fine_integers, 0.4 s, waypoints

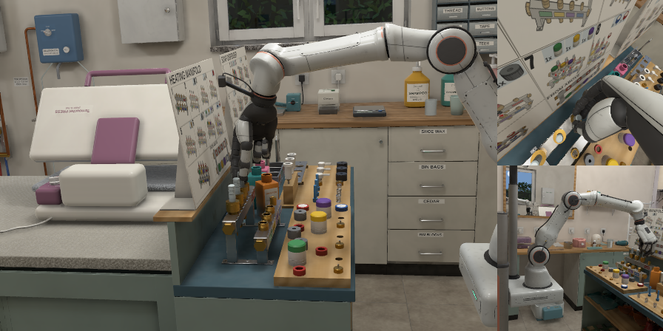R 732 -85 1038, 9 40 -91, 35 -87 -34, 9, tips 20 53 175, 33 81 176, 9 87 178, -14 57 89, -30 56 81. Base. Camera 450 1349 1435, 17 -95 -25, -98 -17 -5
73248,-8482,103791,-27063,-4660,-2248,937,1977,5313,17527,3252,8094,17599,869,8667,17779,-1415,5700,8903,-2981,5603,8067,0,0,0

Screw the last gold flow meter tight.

73296,-8377,103813,-27627,4359,-3789,0,2569,8154,16423,3152,7184,17291,763,6959,16980,-1403,5860,8238,-2970,5811,7530,-1,-2,-3
